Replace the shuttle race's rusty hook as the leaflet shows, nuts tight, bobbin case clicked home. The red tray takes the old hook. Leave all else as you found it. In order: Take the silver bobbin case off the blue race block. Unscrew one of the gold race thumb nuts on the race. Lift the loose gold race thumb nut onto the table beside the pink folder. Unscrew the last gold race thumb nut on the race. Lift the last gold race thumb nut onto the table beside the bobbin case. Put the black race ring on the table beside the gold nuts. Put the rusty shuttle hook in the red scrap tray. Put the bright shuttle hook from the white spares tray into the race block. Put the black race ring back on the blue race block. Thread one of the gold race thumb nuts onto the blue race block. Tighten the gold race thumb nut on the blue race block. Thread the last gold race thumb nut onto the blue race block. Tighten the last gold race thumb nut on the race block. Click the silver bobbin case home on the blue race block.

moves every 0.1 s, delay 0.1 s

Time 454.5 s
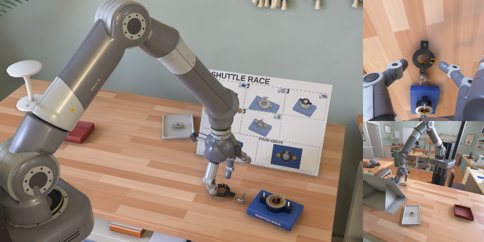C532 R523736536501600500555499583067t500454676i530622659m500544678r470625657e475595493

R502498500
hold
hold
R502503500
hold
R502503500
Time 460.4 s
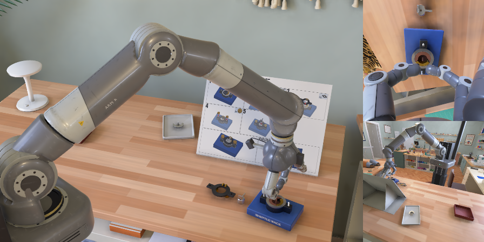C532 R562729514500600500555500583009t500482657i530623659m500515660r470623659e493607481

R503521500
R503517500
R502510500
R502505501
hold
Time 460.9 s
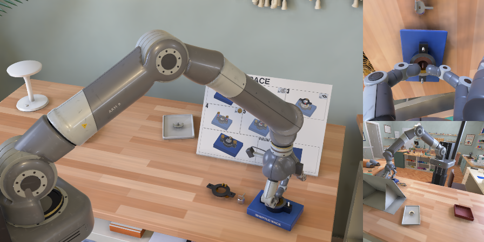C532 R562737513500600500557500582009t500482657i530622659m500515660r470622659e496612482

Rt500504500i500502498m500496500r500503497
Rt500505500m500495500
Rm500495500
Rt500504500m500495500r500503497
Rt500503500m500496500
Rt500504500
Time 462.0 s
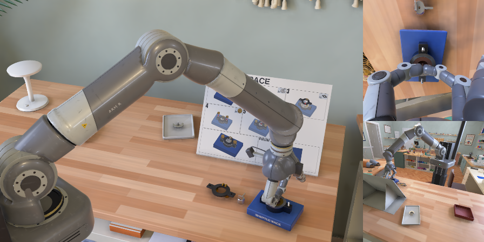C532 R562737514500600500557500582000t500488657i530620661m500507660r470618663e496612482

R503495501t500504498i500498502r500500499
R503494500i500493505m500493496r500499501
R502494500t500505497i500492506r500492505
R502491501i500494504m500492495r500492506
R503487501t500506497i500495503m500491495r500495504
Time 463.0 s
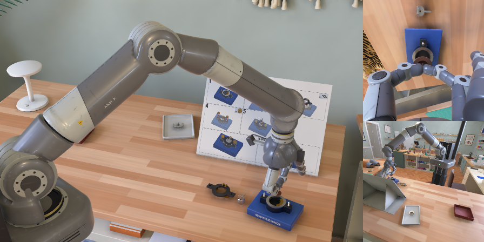C532 R562726514500600500557500582000t500488658i530603672m500507660r470608670e493606481

Ri500495502m500486491r500494503
R501502502i500494503r500494503
R493499507501503499500r500494503
R483496513503507497500t500509494i500497502r500494503
R469491521505511495500
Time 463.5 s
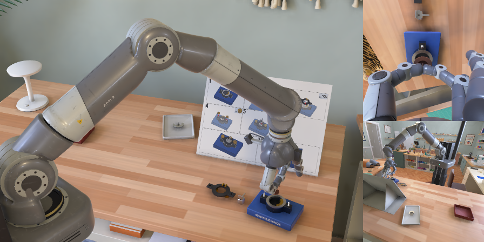C532 R560726516501600502560498580000t500488658i530597676m500507660r470599674e492605481

R459488528507515494500
R452487532508517495500i500499500r500498501e431454526
R448488534509518496500
R447490535509518497500
R451492531508519499500
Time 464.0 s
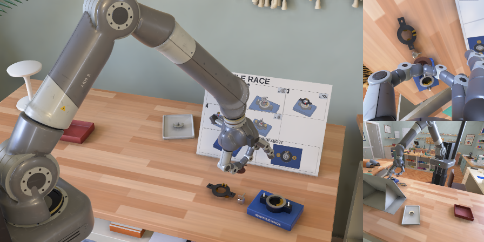C532 R534718533515598514580480557000t500488658i530595676m500507660r470596676e471586484

R455494526509521500500
R457495525509521501500
R459496523509520503500
R464497521509521504500
R466499521508522506500
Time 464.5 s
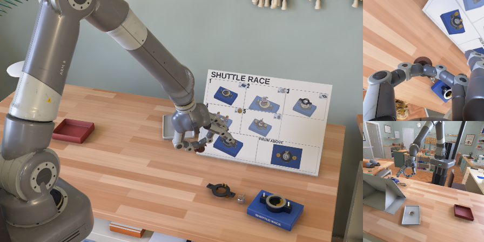C532 R505713552522594524594473520000t500488658i530595676m500507660r470595676e449575486

R464501524508521507500
R462502527508521508500
R458503529507520510500
R453505533506518511500
R450507535504517512500
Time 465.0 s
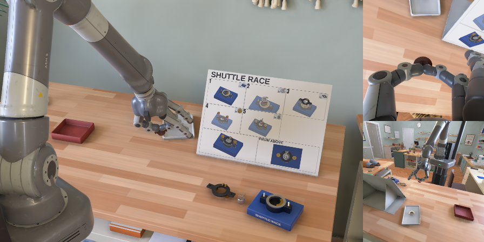C532 R473711574518593531598486484000t500488658i530595676m500507660r470595676e431573490

R450508536503517512500
R448508537502517511500
R447510537500517510500
R446512537498517510500
R446513538497517509500
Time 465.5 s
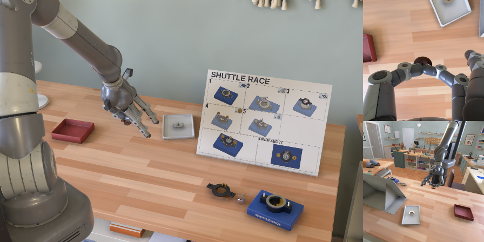C532 R443714594510595529587505452000t500488658i530595676m500507660r470595676e412579501

R447514538496517509500
R448515537494518508500
R450516536493518507500
R453516534492517506500
R460519526491517506500
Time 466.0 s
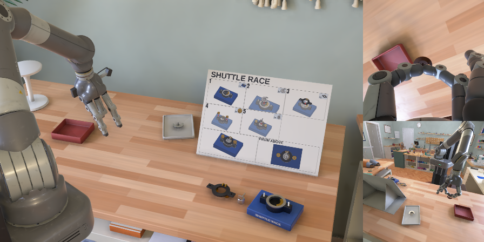C532 R413722615505599515564509424000t500488658i530595676m500507660r470595676e390597515

R469522517491516504500
R478522512491514503500
R485525504490514502500
R497530494492512501500
R509531485493509501500
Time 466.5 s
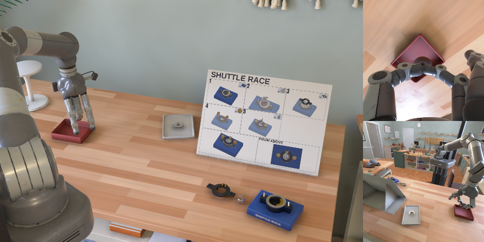C532 R393730628501600500542499409000t500488658i530595676m500507660r470595676e383621528

R517525480
hold
hold
hold
hold
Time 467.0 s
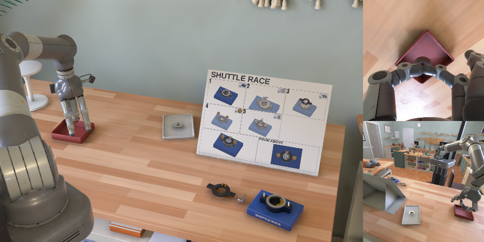C532 R390733630500600499541499409000t500488658i530595676m500507660r470595676e384626531

hold
R525518471
R525518470
R524518470
R524519470494506499500
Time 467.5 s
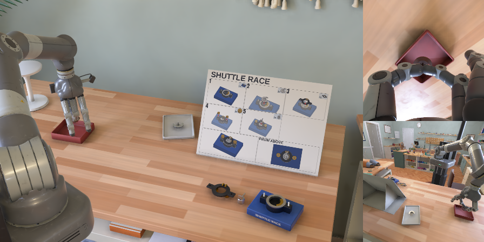C532 R391733630500600500541500409000t500488658i530595676m500507660r470595676e384626530

hold
hold
R521526471
R517534469
R518538469
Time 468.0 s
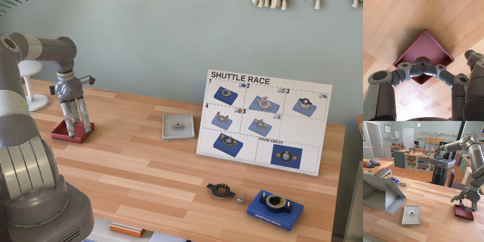C532 R390736629500600499541499409000t500488658i530595676m500507660r470595676e383626530

R522536472
R524532473
R523527474t500507495m500490494
Rt500502498m500496498
Rt500499500m500501500
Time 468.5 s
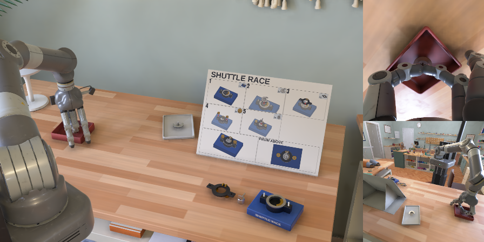C532 R389745628500600499540499409000t500488658i530595676m500507660r470595676e382631532

R524517472t500498500m500502500
Rt500496500m500504500
Rt500495500m500505500
Rt500497500i500509496m500505500r500508496
Rt500499500i500519490m500503500r500517491
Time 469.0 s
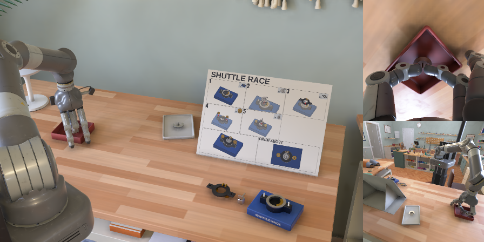C532 R389745628500600499541500409004t500484658i530595676m500511660r470595676e382631532

Ri500519489r500519489
Ri500517487r500515490
Ri500510492r500510492
Ri500509493r500509492
Rr500507494
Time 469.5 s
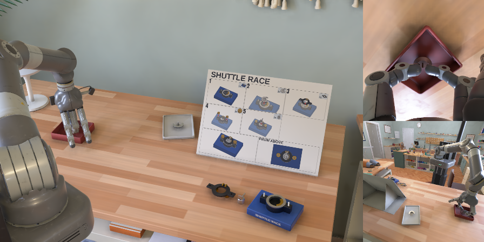C532 R389745628500600499541500409006t500484658i530620661m500513660r470618662e382631532

R524516472494506499500i500503497r500505496
Ri500501499
R524511473
R524500473e501536510
R527490477497504499500t500499500m500502500
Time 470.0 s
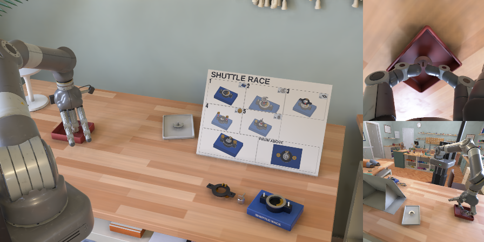C532 R388743629500600500540500408006t500484658i530625657m500513660r470625657e382630531

R532485483502501499500
R538482493507498498500
R542477503513494498500t500499500
R545474510517492497500
R546470515519491496500
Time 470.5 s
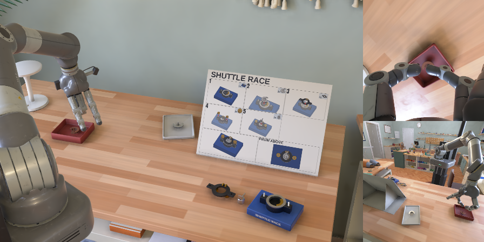C532 R398725636501598521551517416009t500483658i530625657m500515660r470625657e383617526

R546468520519489495500
R548466524520488493500
R553466525519487490500
R559469523517486488500
R566478517512485486500
